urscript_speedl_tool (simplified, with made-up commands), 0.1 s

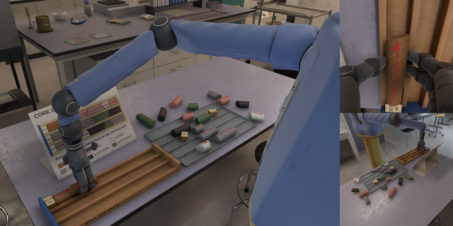R -339 806 828, 0 100 1, 64 1 -77, 37, tips 0 -31 176, 15 29 178, -15 29 178. Base. Camera 857, 0 51 86, 100 0 0

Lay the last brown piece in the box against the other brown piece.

speedl(in_tool([0.000, 0.000, 0.000, 0.00, 0.00, 0.00]), a=5)
rq_move(187)
set_thumb([0.000, -0.017, 0.002])
set_index([0.000, 0.013, 0.001])
set_middle([0.000, 0.014, 0.002])
set_base([0.000, 0.000, 0.00])
